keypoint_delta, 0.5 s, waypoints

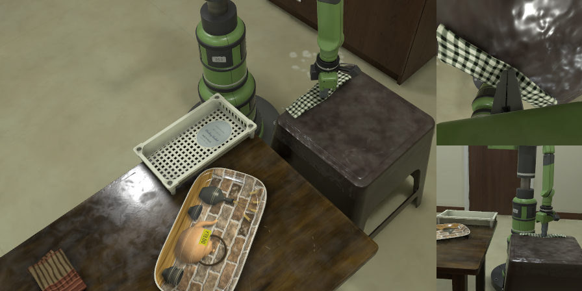R 219 1180 999, 0 100 0, 0 0 -100, 0. Camera 1648, -7 81 58, 100 9 0

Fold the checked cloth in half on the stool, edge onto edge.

R552502449499500505499500496
